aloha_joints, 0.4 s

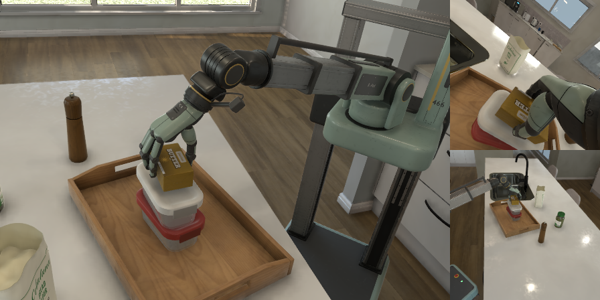R joints 20 105 155 143 -8 -69 13, 785 -274 195, 0 0 -100, 84 -54 0, 61, tips 15 9 125, 21 89 128, 4 82 126, -13 82 122. Torso joints 651. Camera 1397 143 722, -76 -37 -54, -49 87 10
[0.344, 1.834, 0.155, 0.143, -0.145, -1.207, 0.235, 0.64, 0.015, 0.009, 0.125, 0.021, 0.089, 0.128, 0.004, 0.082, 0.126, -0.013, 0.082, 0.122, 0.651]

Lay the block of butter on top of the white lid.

[0.360, 1.803, 0.152, 0.140, -0.094, -1.167, 0.154, 0.48, 0.013, 0.023, 0.124, 0.021, 0.089, 0.128, 0.004, 0.068, 0.124, -0.013, 0.080, 0.122, 0.651]
